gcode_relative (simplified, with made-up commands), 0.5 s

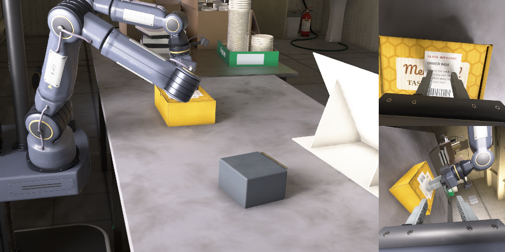R 448 -247 186, 26 95 -16, 27 9 96, 59. L 504 -61 96, 17 0 -99, -1 -100 0, 36. Base. Camera 116 -1559 532, 24 91 -35, 97 -25 2

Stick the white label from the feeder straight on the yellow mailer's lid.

T1 G91 G1 X-0.3 Y0.0 Z-0.2 A0.1 B-0.1 C0.0 S60.3
T2 G91 G1 X-37.6 Y-0.1 Z-6.2
